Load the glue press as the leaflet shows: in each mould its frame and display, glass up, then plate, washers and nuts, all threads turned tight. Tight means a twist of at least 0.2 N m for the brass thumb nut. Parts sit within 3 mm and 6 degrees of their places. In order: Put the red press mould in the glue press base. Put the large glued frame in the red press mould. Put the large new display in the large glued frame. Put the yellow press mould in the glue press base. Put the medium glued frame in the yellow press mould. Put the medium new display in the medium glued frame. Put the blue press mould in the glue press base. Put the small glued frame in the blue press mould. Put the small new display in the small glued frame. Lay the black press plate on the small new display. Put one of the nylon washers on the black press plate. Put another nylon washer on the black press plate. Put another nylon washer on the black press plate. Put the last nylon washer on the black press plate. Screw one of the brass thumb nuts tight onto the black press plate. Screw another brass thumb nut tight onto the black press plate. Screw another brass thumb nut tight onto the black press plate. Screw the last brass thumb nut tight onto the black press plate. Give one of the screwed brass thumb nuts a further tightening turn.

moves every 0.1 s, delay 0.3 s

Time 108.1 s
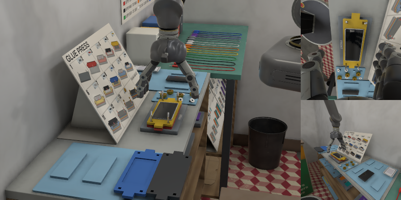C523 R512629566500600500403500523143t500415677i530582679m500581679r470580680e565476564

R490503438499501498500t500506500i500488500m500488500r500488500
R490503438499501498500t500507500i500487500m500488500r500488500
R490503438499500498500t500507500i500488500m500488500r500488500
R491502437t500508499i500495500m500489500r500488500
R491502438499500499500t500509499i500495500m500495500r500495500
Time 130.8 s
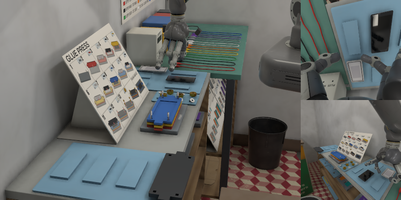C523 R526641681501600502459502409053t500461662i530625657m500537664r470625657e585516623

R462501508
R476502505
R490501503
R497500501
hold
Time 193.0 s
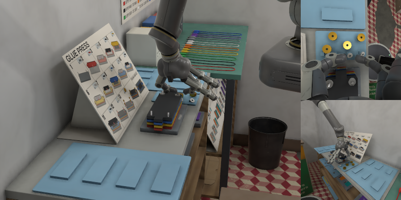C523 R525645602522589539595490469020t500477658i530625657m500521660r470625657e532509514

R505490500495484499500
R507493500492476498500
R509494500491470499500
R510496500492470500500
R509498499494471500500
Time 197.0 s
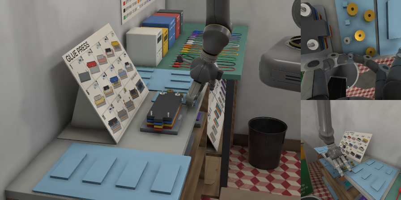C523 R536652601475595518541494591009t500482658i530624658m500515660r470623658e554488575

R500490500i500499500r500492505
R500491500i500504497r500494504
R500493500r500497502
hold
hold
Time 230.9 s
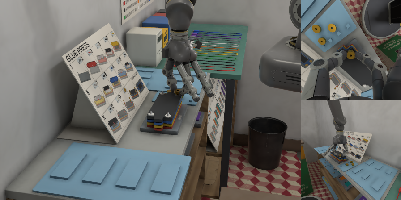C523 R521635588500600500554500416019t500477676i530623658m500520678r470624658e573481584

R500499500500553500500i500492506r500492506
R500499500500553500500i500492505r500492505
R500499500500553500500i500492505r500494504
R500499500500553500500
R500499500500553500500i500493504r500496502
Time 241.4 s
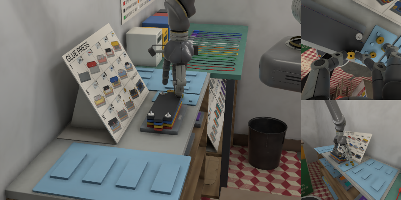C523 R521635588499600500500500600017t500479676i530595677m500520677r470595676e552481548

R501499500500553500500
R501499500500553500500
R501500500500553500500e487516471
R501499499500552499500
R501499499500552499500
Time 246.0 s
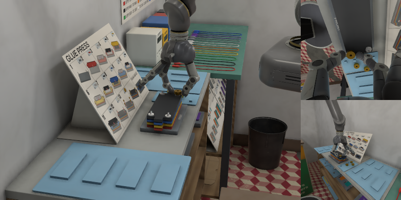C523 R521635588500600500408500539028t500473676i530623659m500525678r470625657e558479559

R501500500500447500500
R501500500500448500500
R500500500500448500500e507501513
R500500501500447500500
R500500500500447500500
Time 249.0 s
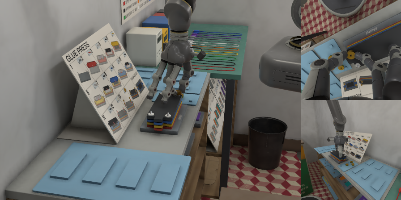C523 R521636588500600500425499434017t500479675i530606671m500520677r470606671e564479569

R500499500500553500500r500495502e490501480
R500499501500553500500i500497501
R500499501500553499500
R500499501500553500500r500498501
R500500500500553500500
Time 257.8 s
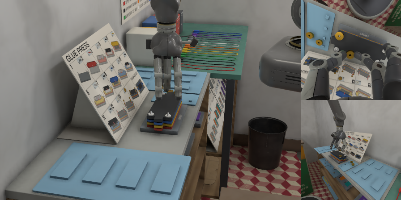C523 R510627576500600500514500401018t500476675i530595676m500518678r470594676e566476567

R486501466499462500500
R487502470499468500500
R489503476500477500500
R492506481500486501500
R495510486
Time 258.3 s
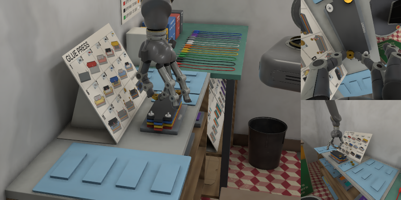C523 R502627557500600500582500443018t500476675i530595676m500518678r470594676e562479567

R497509492499499500500
R499504497
hold
hold
R500500500
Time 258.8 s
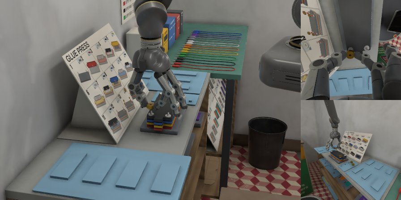C523 R498631549500600500591500459018t500476675i530595676m500518678r470594676e556483566

R500501500501500500500
R501502500
R501502500
R501502501
R501503501
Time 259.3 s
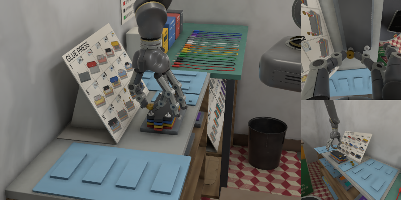C523 R498631549500600500591500459018t500476675i530595676m500518678r470594676e556483565

R501505500
R500506499
R500505500
R500503500
R500501500
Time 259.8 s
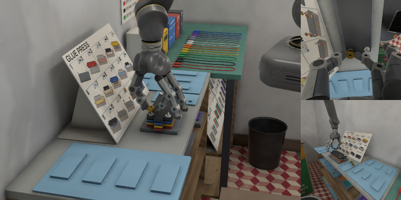C523 R499633549500600500591500459018t500476675i530595676m500518678r470594676e554484565

hold
hold
R500501500500513500500e499498491
R500501500500528500500
R500501500500542501500
R501501500500552501500
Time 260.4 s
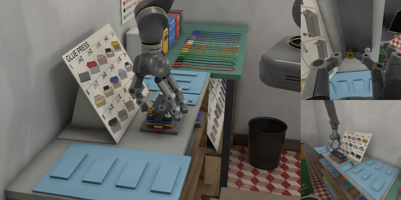C523 R499634549500600500590500456018t500476675i530595676m500518677r470594676e553485565

R501501500500556500500
R501501501500557500500
R501501501500557500500
R501501501500556500500t500513495m500479491
R502501501500556500500
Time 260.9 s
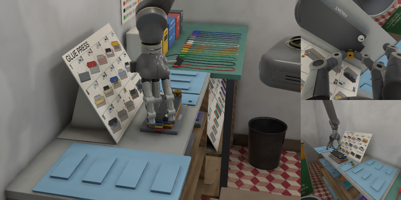C523 R498634549500600500521500402018t500476675i530595676m500518677r470594676e553483556

R502501501500557500500
R502501500500557500500e497500475
R502501500500556500500
R503501500500556500500
R503501500500557500500
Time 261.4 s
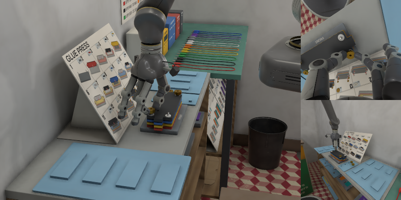C523 R498635549499600500422500437018t500477675i530595676m500518678r470594676e552482546

R503501500500557499500
R503501499500556499500
R503501499500556500500
R503501499500557500500
R502501499500557500500e499507473
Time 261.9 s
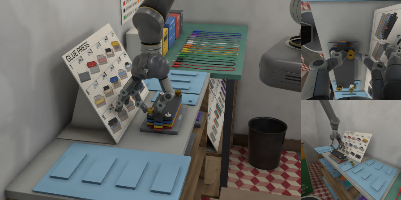C523 R498635549500600501409500541018t500477675i530595676m500519678r470594676e551483533

R502501498500556500500
R502501498500556500500
R502501498499557500500
R502501498500556500500
R502501498500556500500e499514468
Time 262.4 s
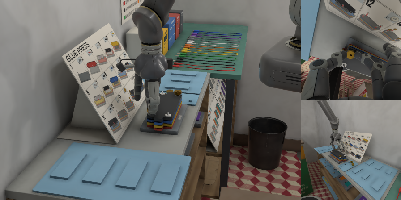C523 R498635549500600501495499600018t500477675i530595676m500519678r470594676e550486520

R501501498500556501500
R501501498500557500500
R501501499500557500500
R501501499500556500500
R501501499500556501500
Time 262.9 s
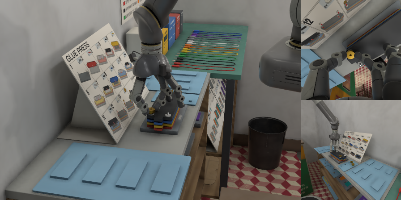C523 R498635549500600501587500550018t500477675i530595676m500518677r470594676e549493504

R501501499500556501500
R501500499500556500500
R500501499500555500500
R500501500500545500500e500526479
R501500500500533500500e500530478
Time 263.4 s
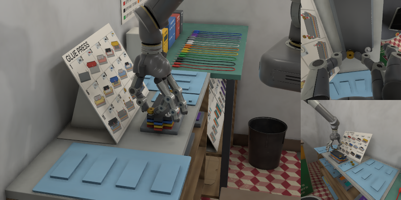C523 R499635549500600501584501445018t500476675i530595676m500518677r470594676e549504489

R501500500500518500500
R501501500e500509494
hold
hold
R501500500t500512496m500482493e500503498
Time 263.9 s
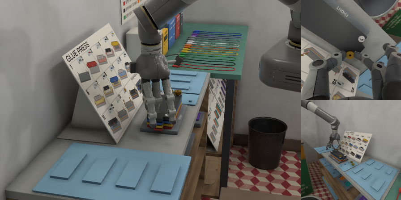C523 R498635549500600501534501406018t500476675i530595676m500518677r470594676e549518477

R501499501500497500500t500506498m500492497e500508495
R501500500500487500500t500499500m500501500e500506497
R501501500500474500500t500498500m500501500
R501500501500461500500t500497500m500503500
R500499500500451500500
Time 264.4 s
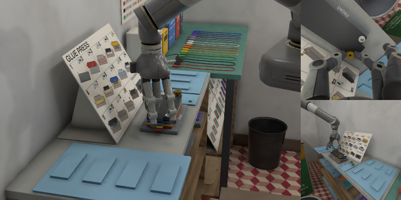C523 R498635549500600501539501408019t500476675i530595676m500518677r470594676e549521476

R500497500500447500500i500504498m500503500r500504498
R500496500500447500500
R500495500500447500500t500501500i500515492m500503500r500515492
R500495500500447500500i500517490r500519490
R500495500500447499500i500516490m500502500r500516491e503478522
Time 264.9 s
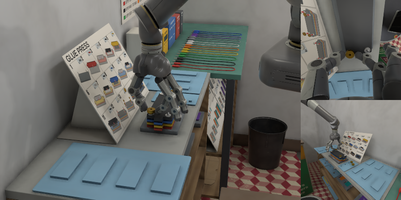C523 R499634549500600501595500469026t500472675i530596676m500522678r470596675e549510483

R500495501500447499500i500515489r500515490e503479522
R500495501500447500500i500511491r500510492e504475530
R500495500500447500500t500499500r500508494e505475532
R500495500500447500500i500504497
R500496500500447500500
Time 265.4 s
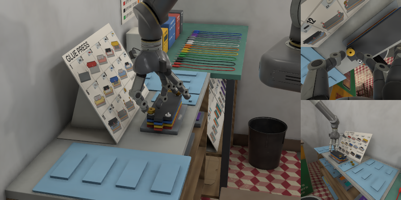C523 R499632549500600501574499567028t500473675i530619662m500525678r470619662e550497496

R500497500500447500500r500501499
R500497500500448499500
R500497500500448499500
R500498500500447500500
R501500501500447500500
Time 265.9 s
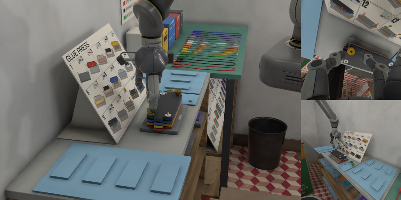C523 R498629549500600501479499598029t500472675i530625657m500525678r470623659e553485513

R501501501500447499500e500496519
R500502500500447499500
R499502500500447499500
R500502501500448499500
R500503501500448500500
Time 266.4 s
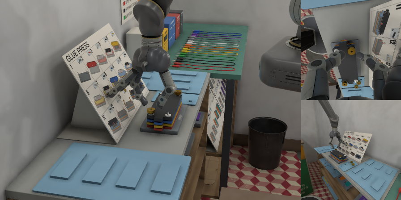C523 R499629549500600501405500530029t500472675i530625657m500525678r470623658e554481526

R500505500500447500500
R501505500500447499500
R501504500500447499500e498502517
R500504500500447499500e498502517
R500505500500448499500e497503519
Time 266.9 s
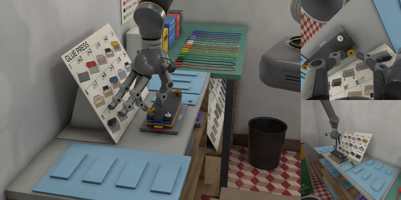C523 R499631549500600501426500433029t500472675i530625657m500525678r470623658e554480538

R500505501499448500500e498503519
R500504501499447500500e499503519
R500503500500447500500
R500502500500447500500
R500502500500449500500
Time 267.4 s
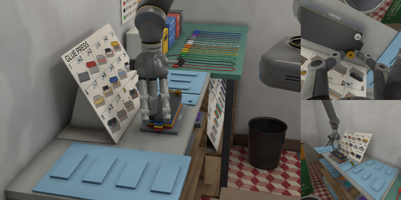C523 R499634549500600500521500402029t500472675i530625657m500525678r470623658e553481548

R500501500500458500500
R500500500500469500500
R500500500500484500500
hold
R500500500500500500500
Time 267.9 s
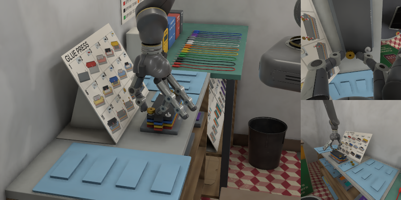C523 R499635549500600501591501458029t500472675i530625657m500525678r470623658e553483559

hold
Rt500503500m500497500
R500500500500502500500t500504500m500496500
R499500501
R499500501500502500500t500504500m500496500
R500500501500505500500t500504500m500496500
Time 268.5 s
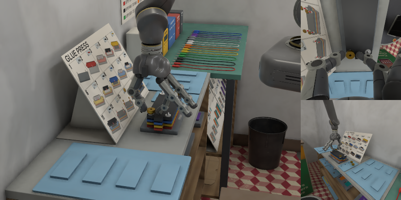C523 R499635549500600501594500466027t500473675i530625657m500524678r470623658e553484560

R500500500500515500500t500499500m500499500
R500500500500526500500t500506498i500498501m500489496r500499500
R500500500500539500500t500514494i500495505m500477490r500496503
R500500500500549500500t500520492i500493506m500470486r500493506e498497480
R500500500500552501500i500492506r500493505
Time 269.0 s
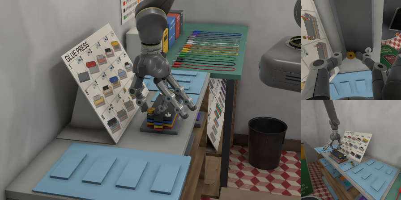C523 R498635549500600501586500450022t500476676i530624657m500521678r470623658e552483559

R500499500500553501500t500519492i500492506m500471486r500495504
R500499501500553500500i500492506r500495503
R500499501500553500500i500492505r500494504
R500499500500553500500t500519493i500492505
R500499501500552500500i500492505r500494504e499500477
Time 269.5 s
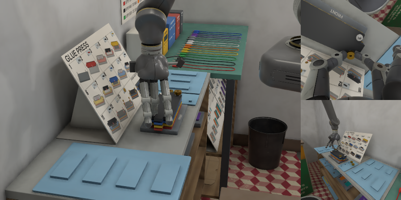C523 R498635549500600500508500400018t500478675i530614666m500519677r470612667e552482550

R500499501500552500500i500492505
R500499500501553500500
R500499501501553500500
R500499501500552501500i500498501r500500499
R501500501500553501500
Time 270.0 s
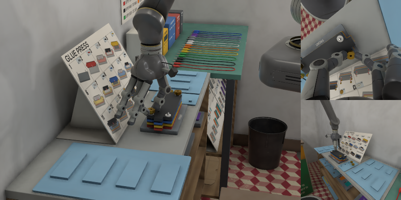C523 R498635549500600500418500443018t500478675i530602673m500519677r470604673e551483539

R501500501500553500500r500499500
R501499501500553500500i500499500r500495502e498506475
R501499501500553500500
R501500500500553500500i500498500r500495503
R501500500500552500500i500497501r500496502
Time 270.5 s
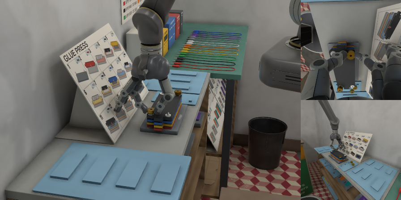C523 R498635549500600500409500542018t500478675i530599675m500519677r470602673e550484527

R501499500500552500500
R501500500500553500500e500512472
R501500500500553500500
R501499500500552500500
R501500500500552500500
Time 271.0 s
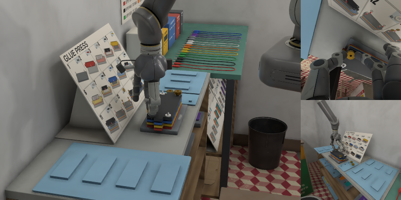C523 R498635549500600500490500599018t500478675i530596676m500519677r470595676e549489514

R501500500501553500500
R501499499501553500500
R501500499500553501500e500521471
R501500499500553501500
R501499499500553500500
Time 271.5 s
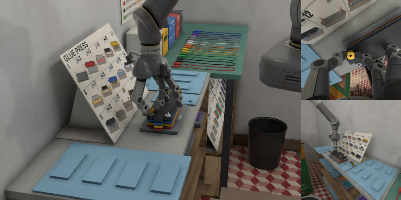C523 R498635549500600501581499559018t500478675i530595676m500519677r470595676e548497499

R500500499500552500500
R500500499500553500500
R500499499500553500500
R500500500500551500500
R500500500500542501500
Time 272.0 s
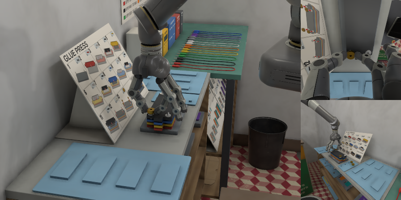C523 R498635549500600501592500460018t500478675i530595676m500519677r470595676e548510484

R500499500500531501500
R500499500500517500500
hold
hold
Rt500517493m500474488
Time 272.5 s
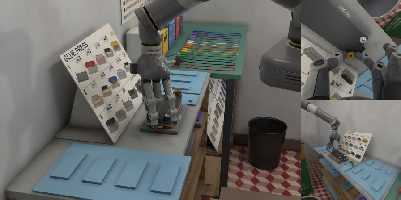C523 R498635549500600501536501407018t500478675i530595676m500519677r470595676e548522475

R500498500500498500500t500508497m500488496
R500499500500487500500t500499500m500500501
R500499500500474500500t500498500m500502500
R500498500500461500500t500497500m500503500
R500498500500451499500m500502499
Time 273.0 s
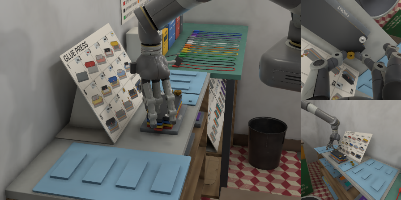C523 R498635549500600501538501408019t500478675i530595676m500520678r470595676e548523475

R500496500500447500500
R501495500500446500500t500499500e503474519
R501494501500447500500i500504498m500501500r500504498
R500493501500447500500i500515492r500516491
R500493500500447500500t500499500i500517491m500502500r500517491
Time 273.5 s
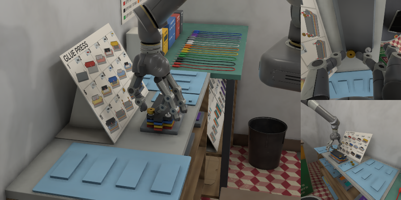C523 R498634549500600500595500469025t500474675i530595676m500523677r470595676e549510483

R500492500500447500500i500516490r500516490
R500492500501447500500i500515489r500515489
R500493500501447499500i500512491r500512491
R501494500500447499500i500508493
R500494500499448499500r500504497
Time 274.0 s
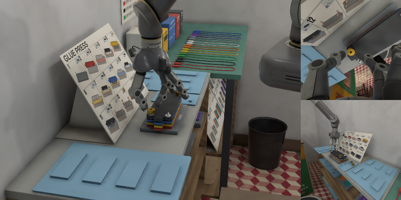C523 R498630549499600500574500567028t500473676i530614666m500525677r470613666e551495497

R500494500500448500500i500502498
R500495500500447500500e505488523
R501497500500447499500e503491522
R500498501500447499500i500505496
R500500501500447500500
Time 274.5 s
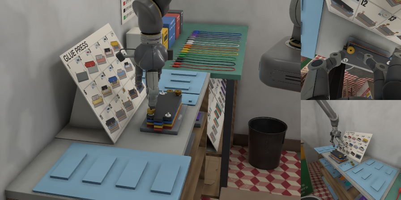C523 R498627549499600501479499598029t500473676i530620661m500525677r470624658e554485512

R500501500500447500500i500502498
R500502500500447499500
R500503500500448499500e498498518
R500505500500448499500
R501505500500447500500
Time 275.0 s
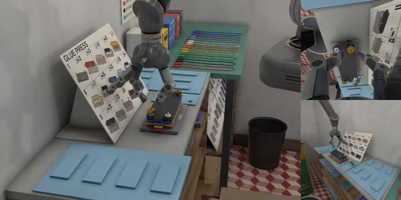C523 R498627549499600501405499530029t500473676i530625657m500525677r470625657e556480525

R500506501500447500500
R500506501500447499500
R500507500500448499500
R500507500500448500500e496503517
R501507501500447500500e497503517
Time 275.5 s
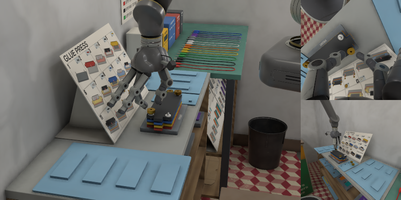C523 R498630549500600501426501433029t500473676i530625657m500525677r470625657e555479536

R501507500500447499500e497504519
R500506500500447499500e497504519
R499505500499447500500e498504519
R500504500499447500500e499504520
R500503501500449500500
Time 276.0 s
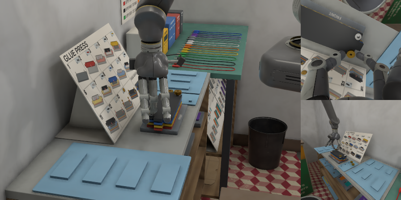C523 R498634549500600501521501402029t500473676i530625657m500525677r470625657e553481547

R500501500500458500500
R500500500500469500500
R500500500500484500500
R500500500500496500500
R500500500
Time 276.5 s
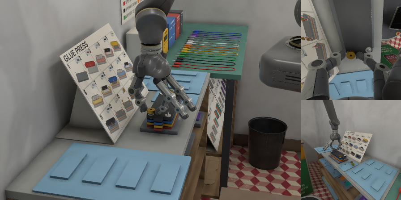C523 R498635549500600500591500458029t500473676i530625657m500525677r470625657e552483557

hold
Rt500504500m500497500
R500500500500501500500
R500500500500502500500t500504500m500497500
R500500500500503500500t500504500m500496500
R501500500500505500500t500499500
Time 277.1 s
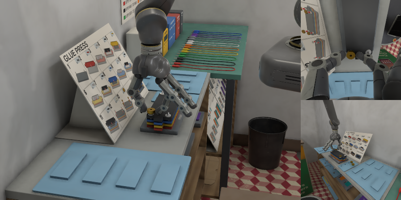C523 R498635549500600500594500466026t500474676i530625657m500524677r470625657e552484559

R501500500500514500500t500503499m500497499
R500500500500526500500t500511496i500495504m500485494r500496504
R500500500500539500500t500519493i500493506m500475489r500493506
R500500500500549500500t500521491i500493506m500472487r500493506
R500499500500552500500i500492506m500472487r500492506e499498479
